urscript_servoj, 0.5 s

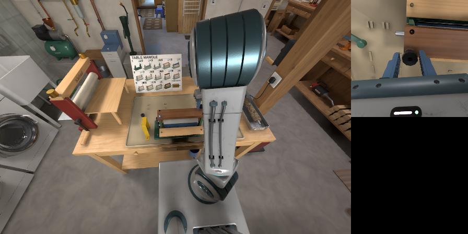R joints -39 16 -52 123 17 48 -32, 443 -44 217, 0 0 -100, -16 99 0, 37. Torso joints 599. Base. Camera -4 145 741, 59 -4 -81, -7 -100 0
servoj([-0.6871, 0.2827, -0.9094, 2.1521, 0.3015, 0.8338, -0.5647])
rq_move(170)
set_torso([0.599])
set_base([0.000, 0.000, 0.0000])

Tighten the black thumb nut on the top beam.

servoj([-0.4951, 0.2318, -0.6837, 2.1552, 0.2064, 0.8106, -1.6040])
set_base([0.000, 0.000, 0.0001])
